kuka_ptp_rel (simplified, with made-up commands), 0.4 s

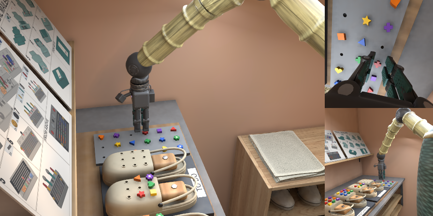R joints 133 15 -15 87 1 -44 -34, 796 -501 66, 0 0 -100, 21 -98 0, 29. Torso joints 606. Camera 657 692 870, 4 -85 -52, -100 -5 0

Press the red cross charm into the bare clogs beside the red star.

PTP_REL {A1 -0.12, A2 0.40, A3 0.13, A4 -0.24, A5 -0.17, A6 -0.36, A7 -0.53}
